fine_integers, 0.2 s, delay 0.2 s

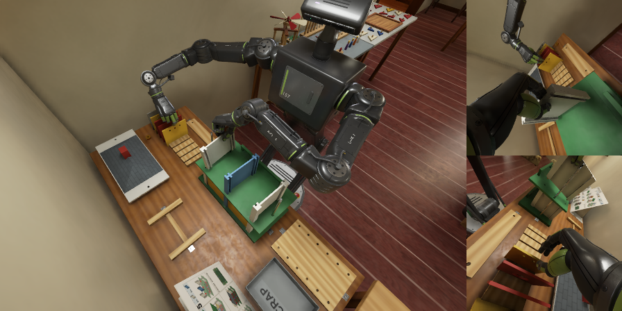R 434 -458 152, -1 1 -100, 7 100 1, 16, tips 15 31 125, 23 62 125, 6 63 125, -10 40 66, -21 39 60. L 393 -121 287, 28 1 -96, 1 100 1, 1, tips 15 -37 124, 24 -53 126, 6 -54 125, -10 -43 56, -22 -42 51. Base. Camera 760 285 939, -42 -39 -82, -72 70 4
43385,-45766,15232,-1077,-31278,-174,1647,1488,3104,12452,2336,6219,12549,623,6284,12518,-978,4026,6583,-2144,3914,5953,39309,-12055,28750,112,28585,129,147,1503,-3739,12388,2401,-5348,12554,642,-5423,12520,-1038,-4287,5574,-2195,-4177,5101,0,0,0

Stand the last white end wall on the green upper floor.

43396,-45743,15120,-1080,-31276,-157,1669,1499,3061,12437,2342,6237,12554,620,6286,12540,-980,4029,6590,-2154,3930,5889,38522,-12511,28307,696,28571,85,0,1674,-4970,11985,2225,-4733,12279,578,-4932,12278,-1061,-4320,5554,-2138,-4129,5184,3,5,0
